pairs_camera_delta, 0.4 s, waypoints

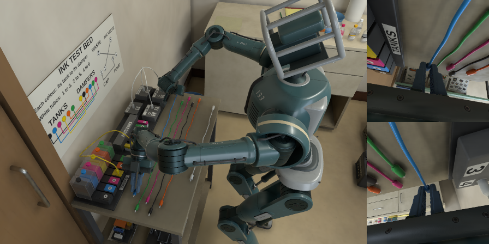R -28 -153 1493, 23 7 97, -95 -21 24, 10. L -182 255 1102, -12 99 6, 98 13 -17, 10. Base. Camera 986, -3 -71 -71

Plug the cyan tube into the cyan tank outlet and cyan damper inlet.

R: position x=-35 y=-76 z=-87 rotation rx=-15.1 ry=+7.4 rz=+18.7 grip=-10 | L: position x=-23 y=-64 z=-66 rotation rx=+17.5 ry=-9.9 rz=-12.3 grip=-10 | base forward=+0 left=+0 turn_left=+0.0
